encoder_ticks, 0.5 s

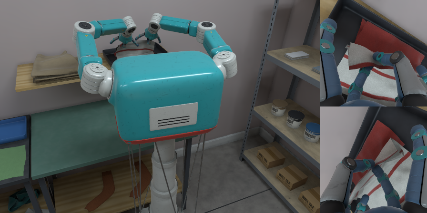R joints 94 30 -74 66 64 -65 -111, 684 -71 1270, 67 9 -74, -74 17 -65, 0, tips 0 -7 120, 75 0 122, 0 5 119, -76 0 122. L joints 103 31 -88 72 -112 69 62, 659 87 1270, 67 8 -74, 74 -16 66, 0, tips 0 7 121, 75 0 122, 0 -5 120, -85 0 118. Torso joints 628. Base. Camera -930 257 1858, 81 -20 -55, -24 -97 0
3119,2393,1208,2799,2774,1308,784,0,0,-7,120,75,0,122,0,5,119,-76,0,122,3217,2405,1044,2866,769,2835,2752,0,0,7,121,75,0,122,0,-5,120,-85,0,118,628,0,0,2048

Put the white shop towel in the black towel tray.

3104,2399,1201,2824,2757,1313,805,0,0,2,114,76,0,122,0,-9,109,-75,0,122,3206,2406,1037,2885,753,2830,2774,0,0,-5,113,75,0,122,0,11,109,-85,0,117,628,0,0,2048
